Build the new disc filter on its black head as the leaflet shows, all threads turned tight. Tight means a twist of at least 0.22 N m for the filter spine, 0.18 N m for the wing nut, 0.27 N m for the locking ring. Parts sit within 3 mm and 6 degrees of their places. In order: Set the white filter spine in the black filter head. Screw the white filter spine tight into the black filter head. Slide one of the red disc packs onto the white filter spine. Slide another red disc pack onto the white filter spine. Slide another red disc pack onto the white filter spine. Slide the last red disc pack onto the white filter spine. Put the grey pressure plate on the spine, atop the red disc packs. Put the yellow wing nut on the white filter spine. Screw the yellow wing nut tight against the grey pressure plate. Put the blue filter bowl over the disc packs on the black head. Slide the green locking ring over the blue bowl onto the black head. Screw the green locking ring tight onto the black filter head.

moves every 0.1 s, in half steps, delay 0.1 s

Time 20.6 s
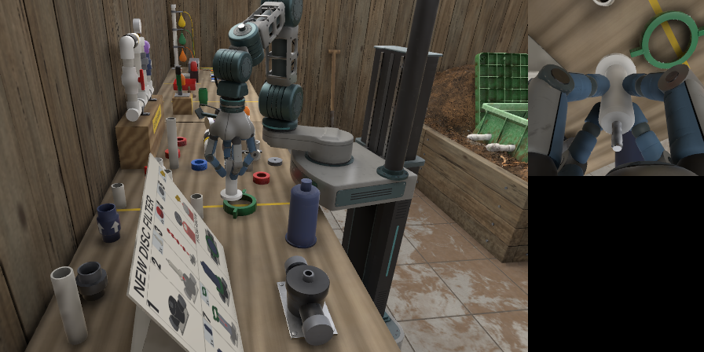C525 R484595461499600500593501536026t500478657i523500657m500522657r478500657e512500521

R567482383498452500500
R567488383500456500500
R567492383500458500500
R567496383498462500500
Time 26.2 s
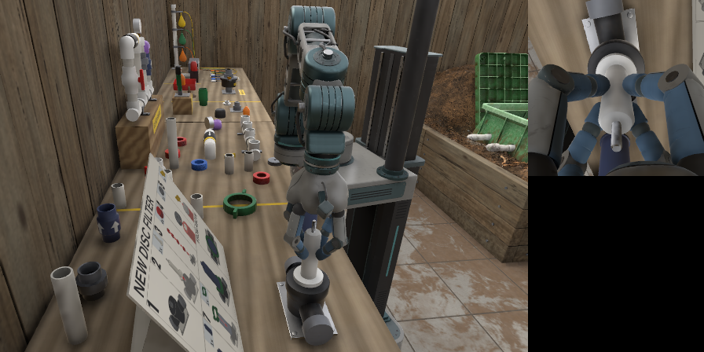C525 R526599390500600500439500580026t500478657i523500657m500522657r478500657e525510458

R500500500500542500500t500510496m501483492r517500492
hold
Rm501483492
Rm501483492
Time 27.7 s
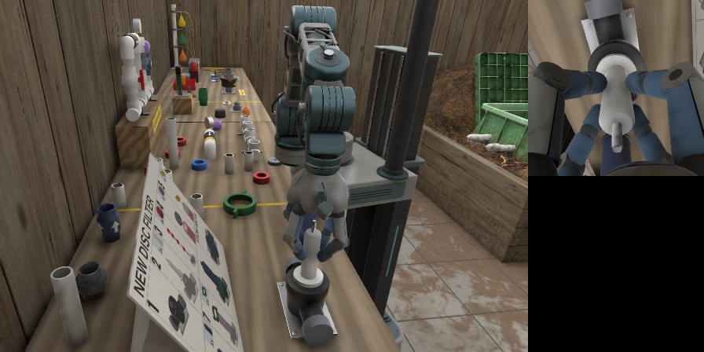C525 R526599390500600500427500568034t500474657i526500657m500526657r474500657e525510458

R498500501500384500500i501500500
R500500502500384500500
R500498500500384500500
R500498500500382500500
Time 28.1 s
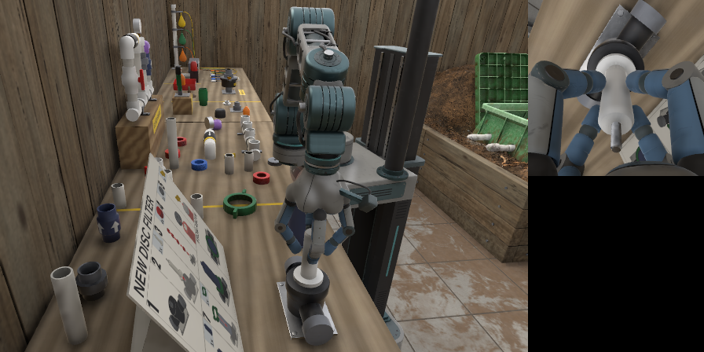C525 R526599390499600500400499492037t500472657i527500657m500528657r473500657e524511458

R500500500500382500500
R500500500500384500500m500500501r499500501
R500500500502384500500e494510500
R500500500502384500500
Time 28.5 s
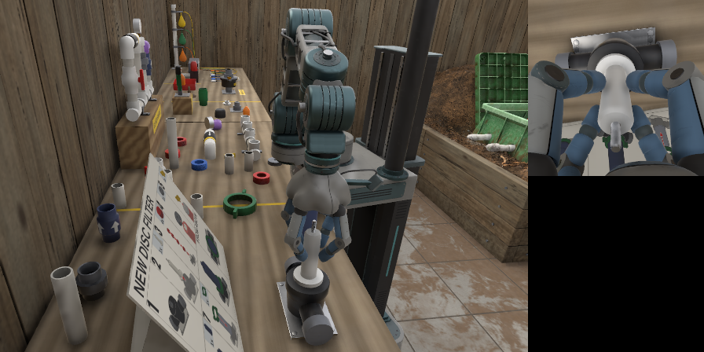C525 R526599390500600499439499421037t500472657i528500657m500528657r473500657e524511459

R500500502500384500500
R500500500500384500500
R502500500500384500500
R500500500500384500500
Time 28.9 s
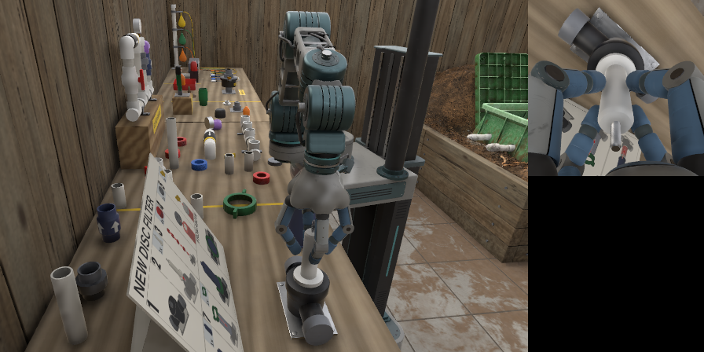C525 R526599390500600500518500402037t500472657i528500657m500528658r472500658e523513459

R498498500500394500500t500504501i496500501m500494500r506500500
R500498500500412500500
R502500500500440500500t500504500i495500500m500494499r506500499
R501500502500472502500t500503500i494500500m500494500r506500500
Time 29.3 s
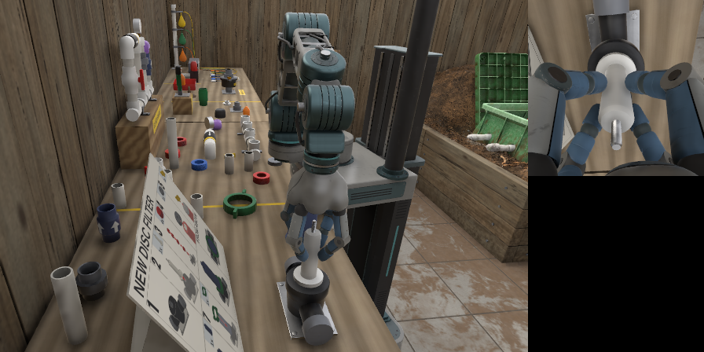C525 R526599390500600500580500440030t500475658i525500658m500524658r475500658e522513459

R500500500500506502500t500502499i498500499m500498499r502500499
R500500500500538500500t500508497i489500495m500489495r511500495
R500502500500568500500t500515493i479500489m500479489r521500489
R500500500500590500500t500519490i472500484m500472484r528500484
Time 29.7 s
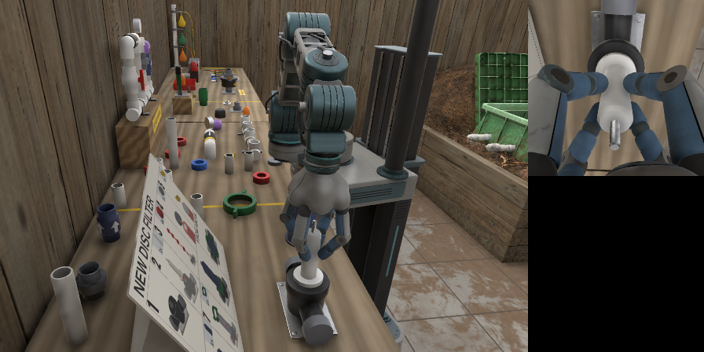C525 R526599390500600500580500441027t500476658i523500658m500522658r477500658e522513459

R500500500500604500500i473500485
R500500500500608498500i474500485e498500500
R500500500500608500500m500474485
R500500502500608500500
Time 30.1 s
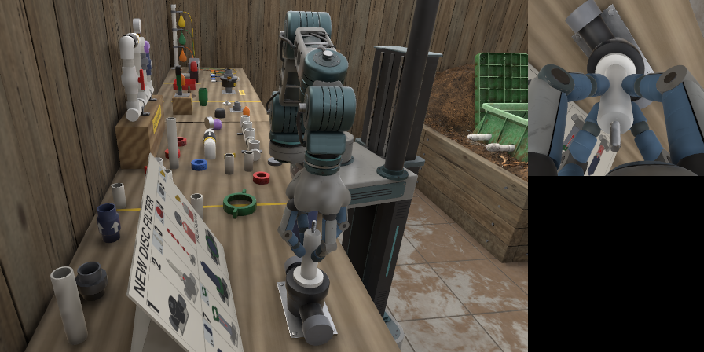C525 R526599390500600500523500403025t500478657i522500657m500521657r478500657e523513459

R502500500500608500500
R500500500500608500500
R502500500500608500500
R502500500498608500500
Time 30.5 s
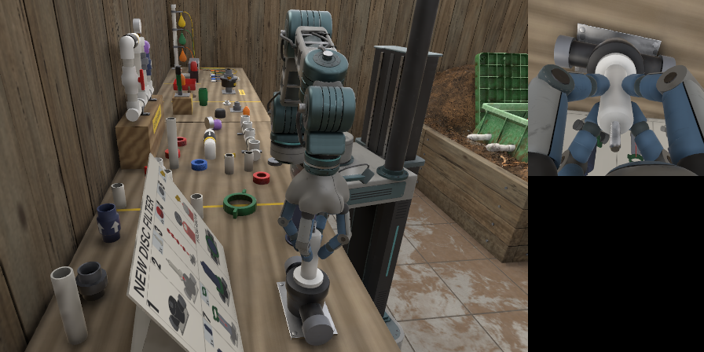C525 R526599390499600500449500414025t500478657i522500657m500521657r478500657e523512458

R502500500498606500500
R502500500500606500500e498504500
R502500500500608498500
R502500500498608500500
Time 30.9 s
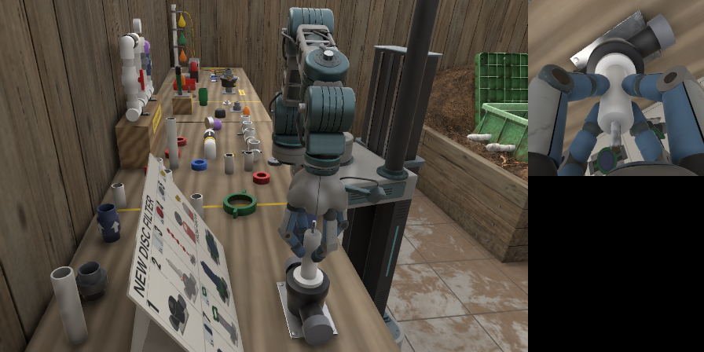C525 R526599390499600500404499473025t500478657i522500657m500521657r478500657e524511458

R502500500500608500500
R502500500500608500500
R502500500498608500500
R502500500498608500500
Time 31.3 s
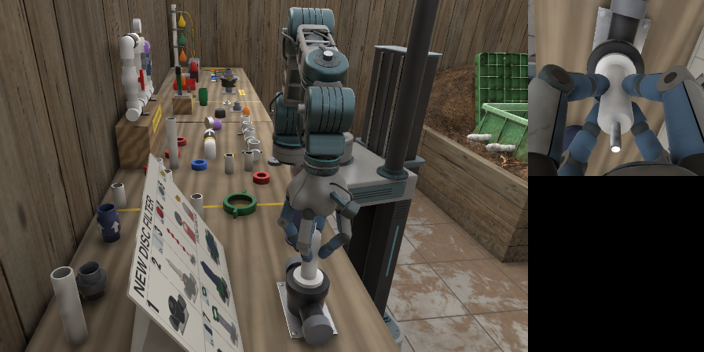C525 R526600390500600500412499548025t500478657i522500657m500521657r478500657e524511458

R502500499500598500500
R500500498500582500500
R500500498500556500500
R500500498498526500500
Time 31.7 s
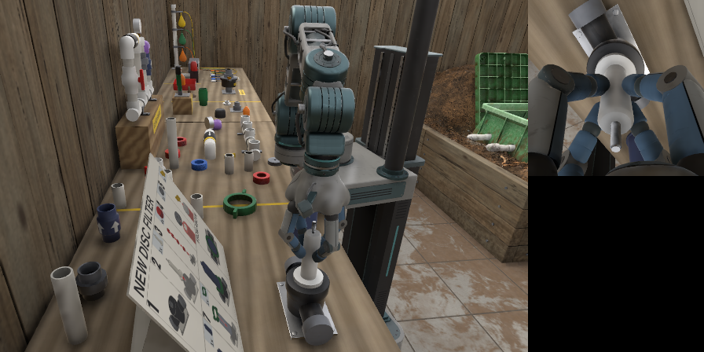C525 R526600390500600501463499593025t500478657i522500657m500521657r478500657e525510458

hold
hold
Rt500513494i480500490m499479489r521500489
Rt500504498i493500497m500493497r507500497
R500500498500494500500t500499500i501500500m500501500r499500500
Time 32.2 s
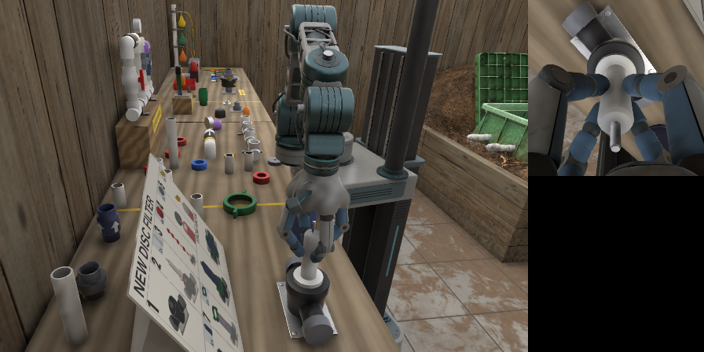C525 R526600390500600500475500597025t500478657i522500657m500521657r478500657e525510458

R500500498500486500500t500497500i503500500m500503500r497500500
R500500498500466500500t500496500i504500500m500504500r496500500
R500500500500444500500
R500500502500420500500t500499500
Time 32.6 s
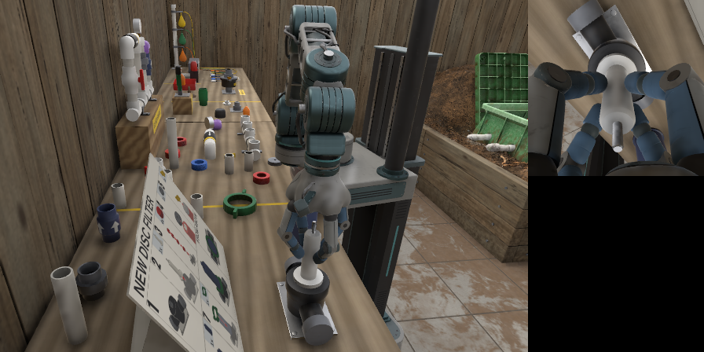C525 R527600390500600500459500591033t500474657i526500658m500526658r475500657e525510457

R500500502500404500500m500502500
R500500500500396500500t500499500i501500500r499500500
R498500500500394500500t500499500r499500500
R498500500500394500500
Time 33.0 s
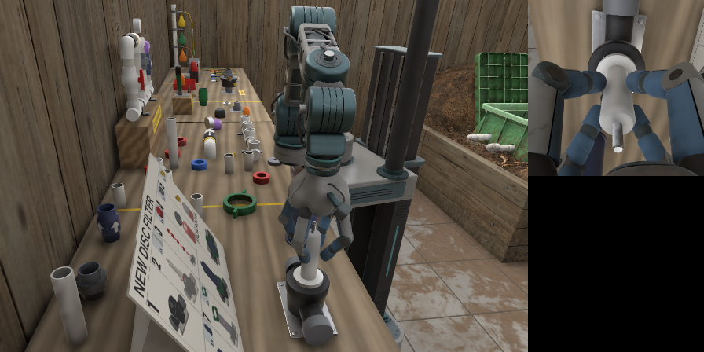C525 R526600390500600500411499545036t500473657i527500658m500527658r473500658e525510458

R500500500500394500500
R500500500500394500500
R500498500500392500500
R500498500500392500500
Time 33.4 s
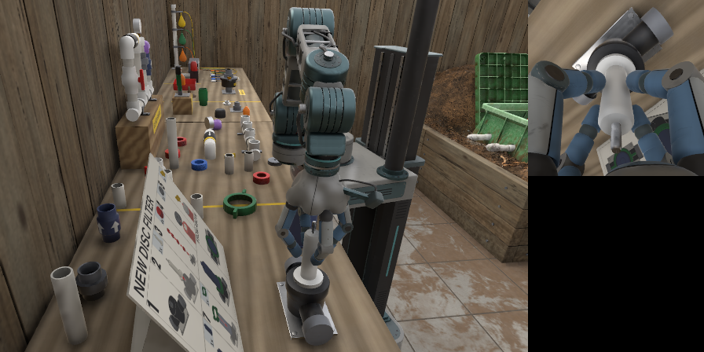C525 R526600390499600500404499471037t500472657i528500658m500528658r472500658e524511458

R500500500500394500500e493510502
R500500502500394500500
R500500502502394500500
R502498500502394500500
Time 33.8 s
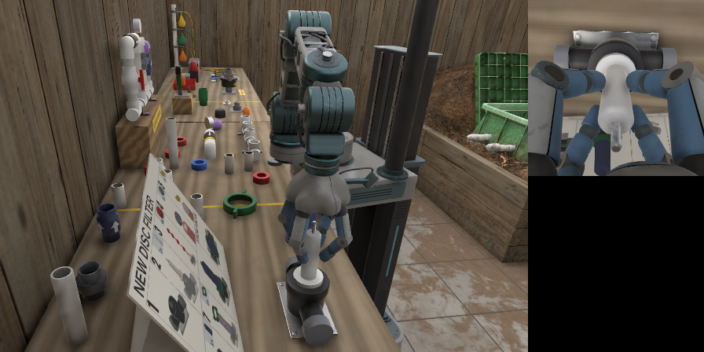C525 R526600390500600500451499413037t500472657i528500658m500528658r472500658e523512459

R500500498500394500500
R498500500500394500500
R500500502500394500500
R502500500500394500500
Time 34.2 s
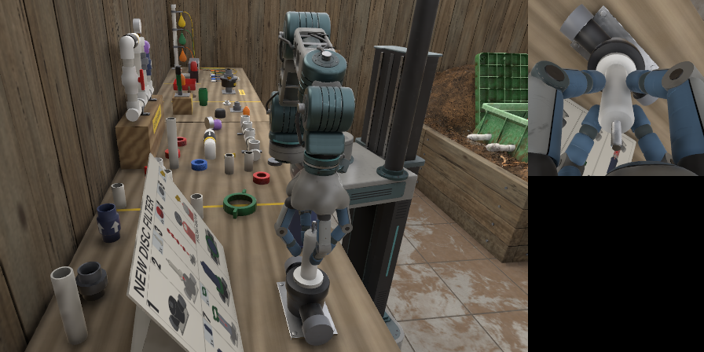C525 R526599390500600500525500403037t500472657i528500658m500528658r472500658e523513459

R500500500500396500500t500504501i495500500m500494500r505500500
R498500500500410500500
R500498500500430500500t500505500i495500500m500494500r505500500
R502498500500460500500t500506500m500494500r505500500
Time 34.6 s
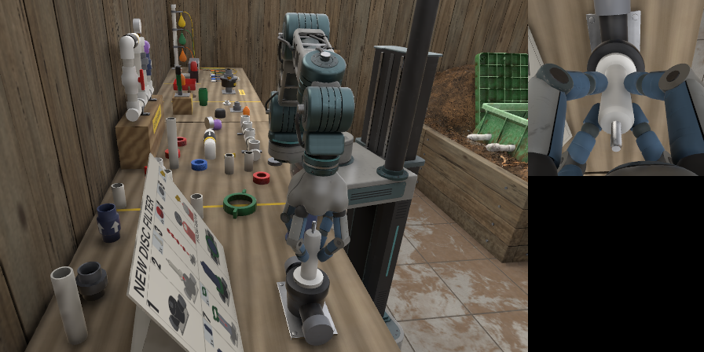C525 R526600390500600500581500441030t500475658i524500658m500524658r476500658e522514459

Rt500502499i497500499m500497499r502500499
Rt500508496i488500494m500488494r512500494
Rt500514492i478500488m500478487r522500488
Rt500519490i472500484m500472483r527500484
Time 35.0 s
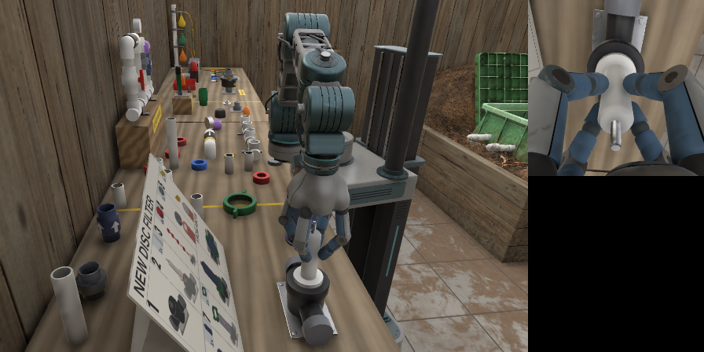C525 R526600390500600500587500450026t500477658i523500657m500522658r478500657e522514459

Ri474500485m500473484r526500485
Ri474500486
R500498500500514500500m500474485
R500498500500538500500
R500498500500566500500
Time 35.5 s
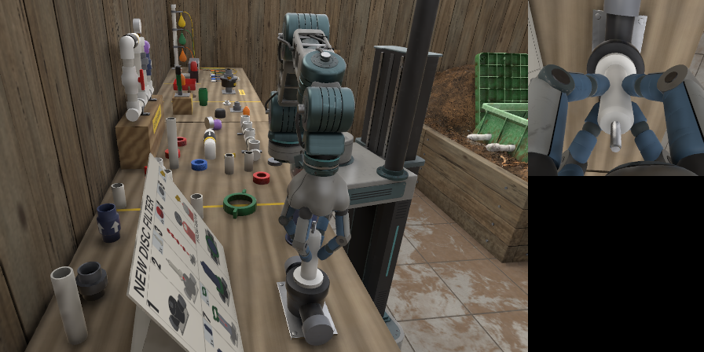C525 R526600390500600500585500447025t500478657i522500657m500521657r478500657e522514459

R500498500500590500500
R500498500500604500500e498504500
R500498500500608500500
R500498500500608500500
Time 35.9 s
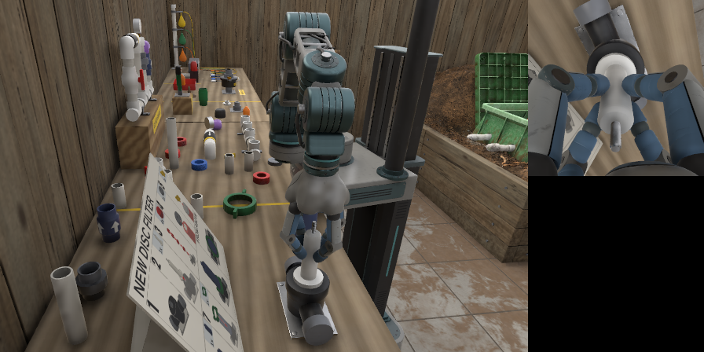C525 R526600390500600500542500409025t500478657i522500657m500521657r478500657e522513459

R502498500500608500500
R502498500500608500500
R502498500500608500500
R502498500500608500500
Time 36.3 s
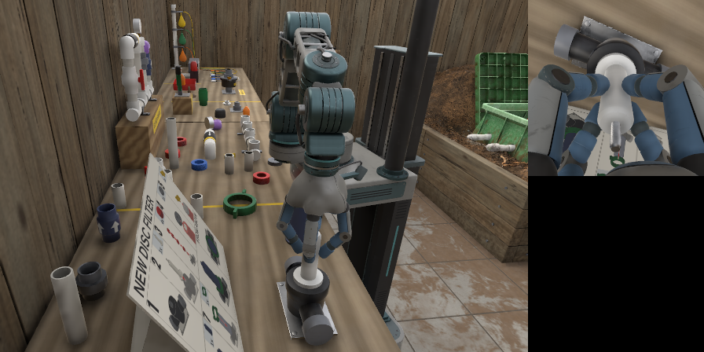C525 R526600390500600500467500406025t500478657i522500657m500521657r478500657e523513459

R502498500500608500500
R502498500500606500500
R502498500498606500500
R502498500498608500500
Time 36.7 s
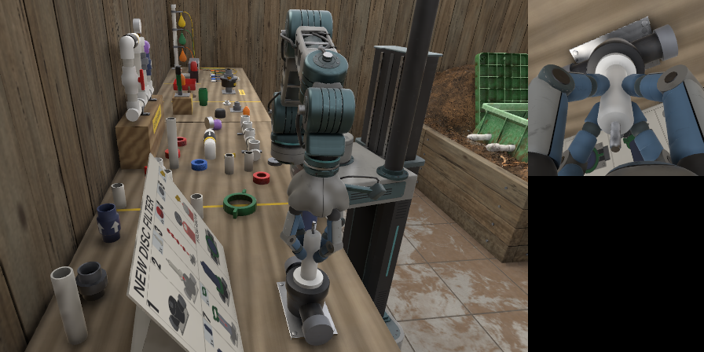C525 R526600390500600500410500456025t500478657i522500657m500521657r478500657e524512458

R502498500500608500500
R502498500500608500500
R502498500500608500500
R502498500498608500500
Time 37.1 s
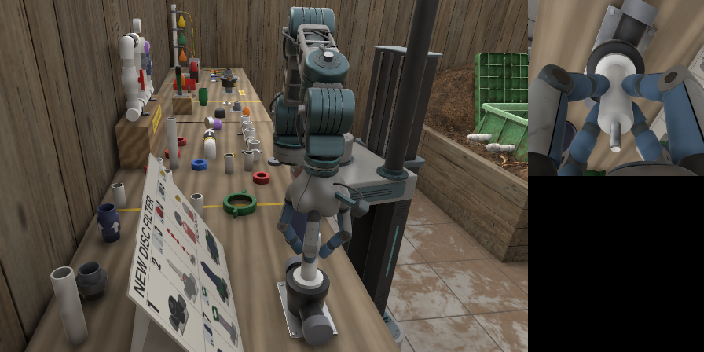C525 R526600390499600500405499530025t500478657i522500657m500521657r478500657e525511458

R502498500498608500500e500500500
R502498500500600500500
R500498500500586500500t500516492m500473484
R500500500500562500500
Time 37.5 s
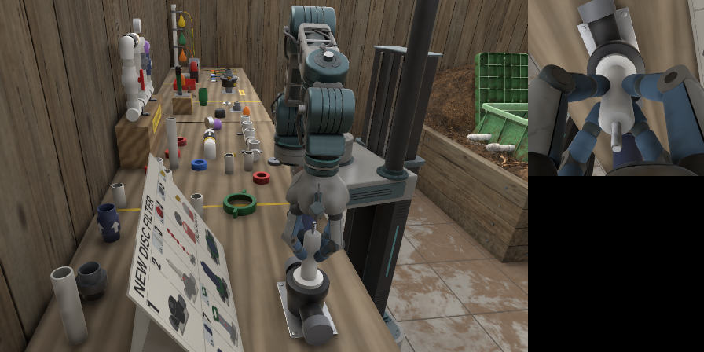C525 R526600390500600500449500586025t500479656i522500657m500523658r478500657e525510458

R500500500500532500500
R500500502
hold
hold
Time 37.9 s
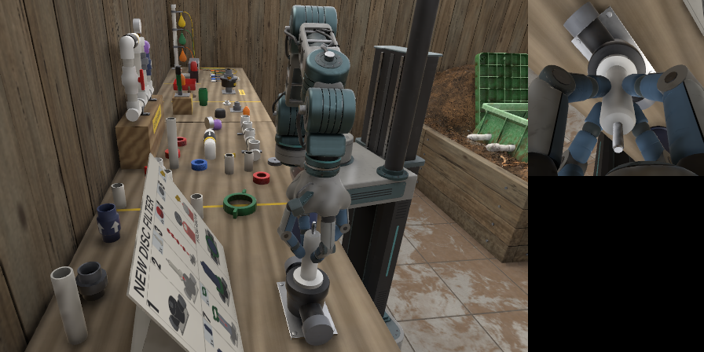C525 R526600390499600500473500596025t500480656i522500657m500523658r479500657e525510457

Rt500507497i486500494m500484493r514500494
Rt500501500i499500500m500501500r499500500
Rt500498500i502500500m500502500r498500500
Rt500496500i504500500m500504500r496500500
Rt500494500i505500499m500505499r494500500
Rt500493500i505500499
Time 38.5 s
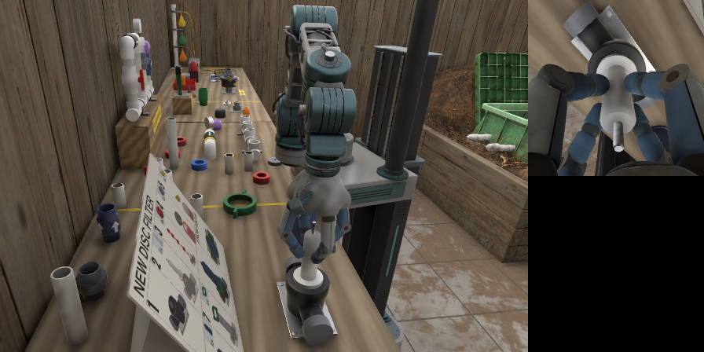C525 R526600390500600500474500597030t500477657i525500658m500526658r476500657e525510457

Rt500495501i503500500m500502500
Rt500498501
hold
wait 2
R500464500t500494500i506500500m500506500r494500500
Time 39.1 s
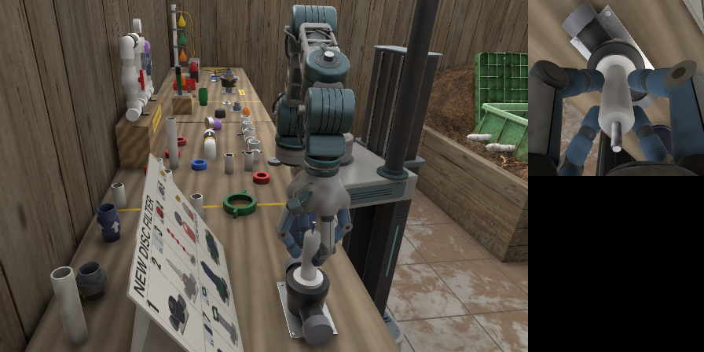C525 R526600390500600500475500597040t500471658i530500657m500530658r471500657e525510458

R500428502t500482500i518500500m500518500r482500500
R496412507
R487418517500498500500r487500500
R466430545500494500500
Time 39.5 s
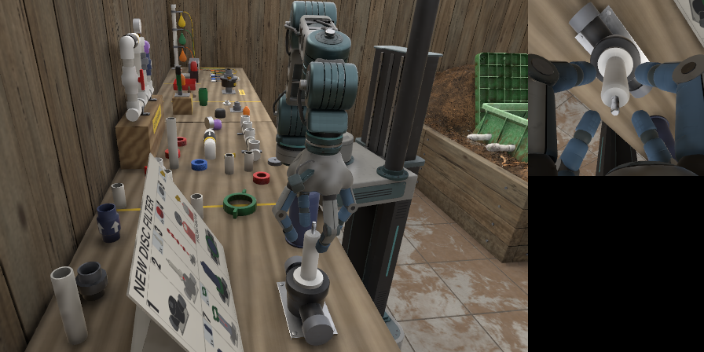C525 R526588390500600500474500597067t500456658i542500658m500542658r458500657e526507461

R444444574500488500500
R429460600500480500500
R424474611502476500500
R423484615502476499500
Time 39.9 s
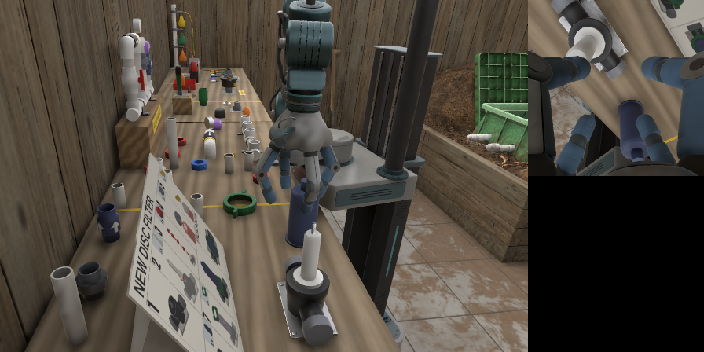C525 R516576404499600499466501594076t500453658i547500658m500547658r453500657e521502476

R424492619502476499500
R428498622502476500500e477492606
R431500623502478500500
R433502623502482500500
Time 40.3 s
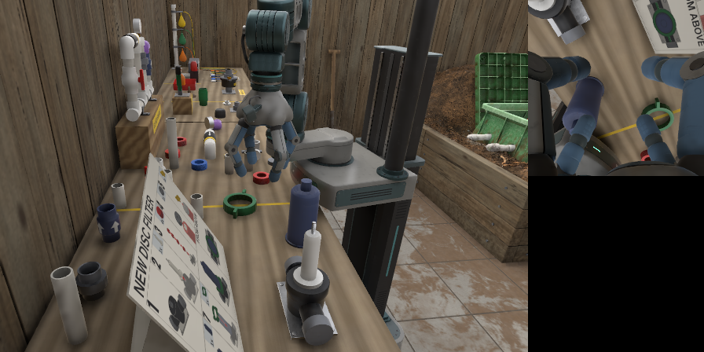C525 R501574428500600499450501587076t500453658i547500658m500547658r453500657e516500499

R437506624502484500500
R443508628502486500500
R446508631502486500500
R452510632502488500500
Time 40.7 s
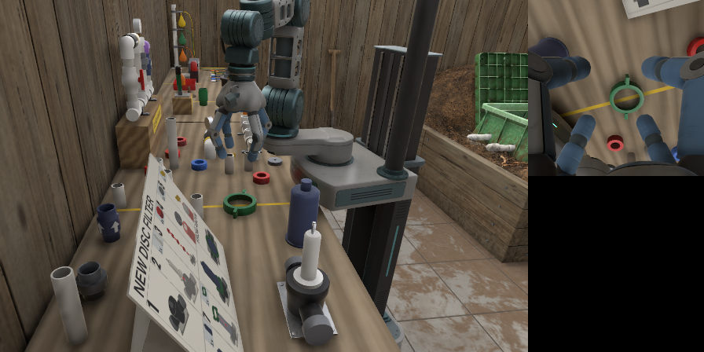C525 R487575454500600499440500580076t500453658i547500658m500547658r453500657e517499520

R456510631502492500500
R460512632502494500500
R464514633
R466516634e538502553
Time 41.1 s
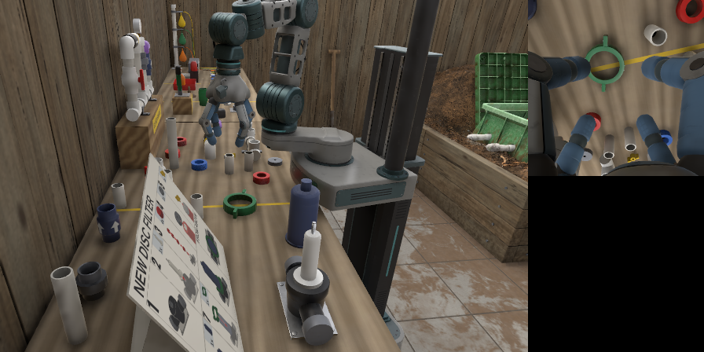C525 R478578482499600499434500575076t500453658i547500658m500547658r453500657e524501537

R466518634e535500542
R465522636e529498530
R466522634500502500500
R464524633500504500500
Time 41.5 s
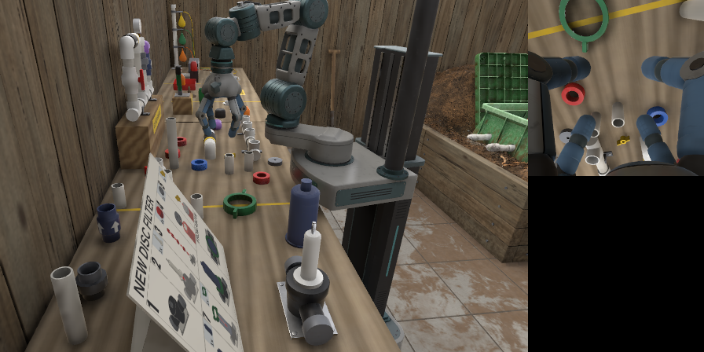C525 R471581510500600499434500575076t500453658i547500658m500547658r453500657e532501546

R462526633502504500500
R459528630
R455528629
R449532627
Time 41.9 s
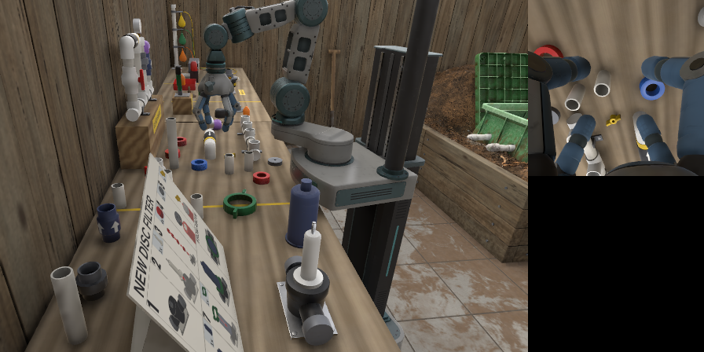C525 R464587537500600499436501576076t500453658i547500658m500547658r453500657e532500548

R444534624502498500500
R438536620502494500500
R434538619501490502500
R429540616501488502500e416528555
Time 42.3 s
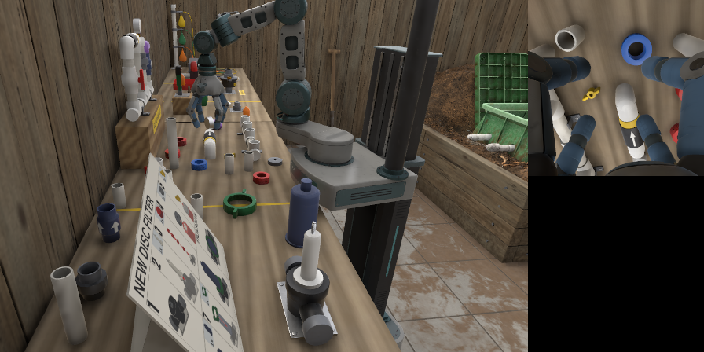C525 R453594563501600499434501575076t500453658i547500658m500547658r453500657e518500553

R426540613501484502500e415538559
R422542610501482502500e413550558
R419544607503480503500e413560556
R416546604503478503500e415570557
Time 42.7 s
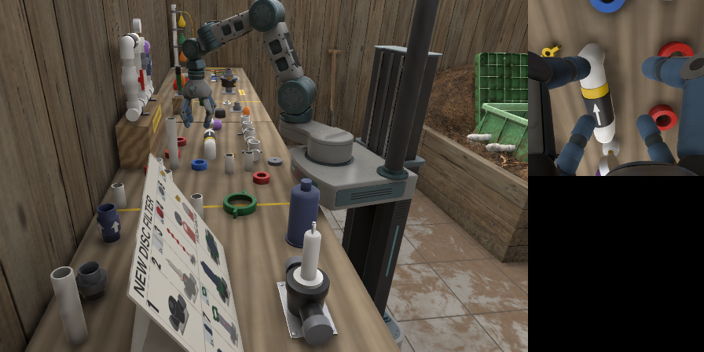C525 R439602588501600499426501568076t500453658i547500658m500547658r453500657e500507565

R414546602501478502500e415584557
R416544594501482502500e421594552
R422544581e429600542
R443538554e447582528
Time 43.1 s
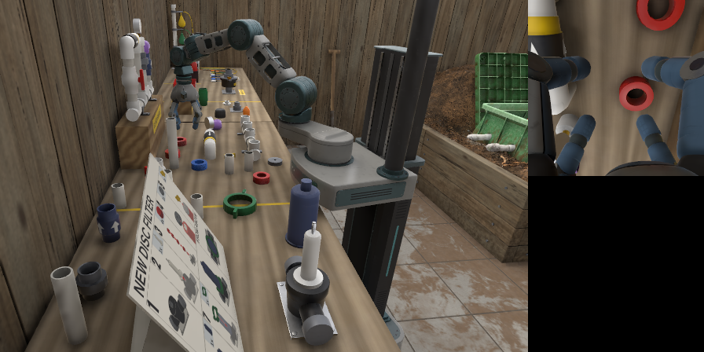C525 R423611609501600499417501556076t500453658i547500658m500547658r453500657e483525577

R466532528502502500500
R481516510
hold
hold
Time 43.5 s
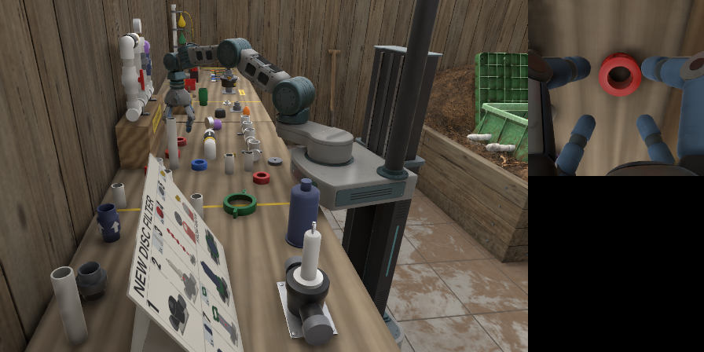C525 R415618618501600499417501556076t500453658i547500658m500547658r453500657e475538582

R499500498
hold
hold
hold
hold
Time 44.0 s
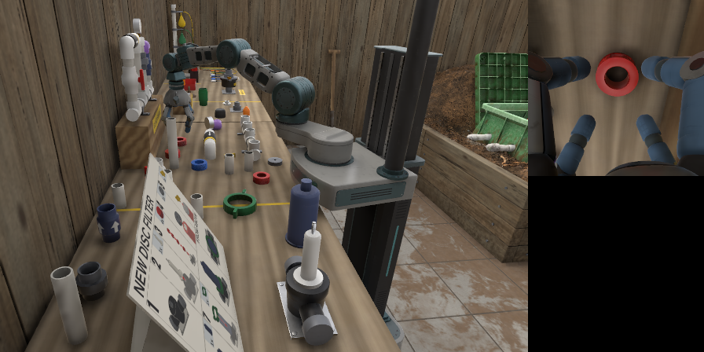C525 R414618617500600500417500556076t500453658i547500658m500547658r453500657e475538581

hold
R497520497t500502500i497500500m500496499r502500500
R497542495t500505499i492500499m500491498r507500499
R497554497t500502500i498500500m500497500r502500500
R500548500t500505499i493500499m500493499r507500499
